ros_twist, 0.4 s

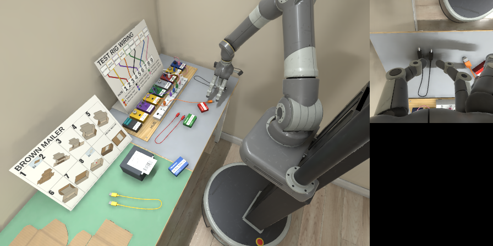R 498 -263 848, 0 0 -100, -17 99 0, 20, tips 0 -23 176, 30 124 157, 0 21 178, -30 125 157. Base. Camera 64 595 1777, 37 -44 -82, -76 -65 0

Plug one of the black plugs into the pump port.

twist: {linear: {x: 0.000, y: -0.002, z: -0.059}, angular: {x: 0.00, y: 0.00, z: 0.00}}
gripper: {position: 0.020}
thumb: {thumb_x: 0.000, thumb_y: 0.000, thumb_z: 0.000}
index: {index_x: 0.000, index_y: 0.000, index_z: 0.000}
middle: {middle_x: 0.000, middle_y: 0.000, middle_z: 0.000}
ring: {ring_x: 0.000, ring_y: 0.000, ring_z: 0.000}
cmd_vel: {linear: {x: 0.000, y: 0.000}, angular: {z: 0.000}}
